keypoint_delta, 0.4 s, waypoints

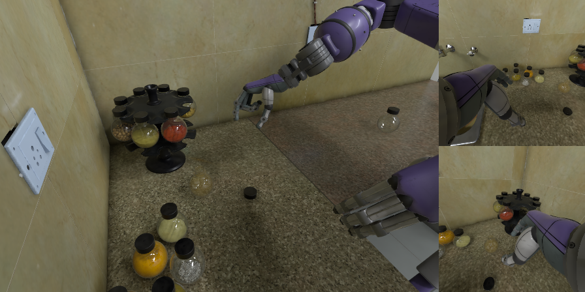R 65 318 586, -34 87 -37, -86 -12 49, 33, tips 15 13 124, 15 80 125, 6 43 74, -10 40 66. L 212 282 259, -29 84 45, 87 4 49, 86, tips 15 4 124, 21 -98 125, 4 -98 125, -12 -98 122. Camera 534, -2 56 83, 100 4 0

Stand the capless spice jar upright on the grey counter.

R476576503429460477456470520t500498500i500502500m500500500r500500501 L489620502463450552466454530t500500500i500500500m500500500r500500500
